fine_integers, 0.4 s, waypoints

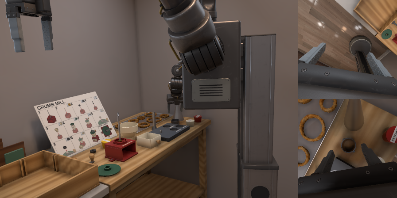R 261 -714 98, 13 -42 -90, -95 -30 0, 71. L 462 428 547, 0 0 -100, 0 -100 0, 110. Base. Camera 57 1052 539, 20 -96 -20, -98 -19 -6
26141,-71403,9776,22782,-16687,5202,7126,46169,42806,54674,-31415,-39,-7,11000,0,0,0

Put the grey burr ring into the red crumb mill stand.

26656,-73277,2671,22716,-16781,5288,7126,46213,42883,54590,-31423,-39,9,11000,0,0,0
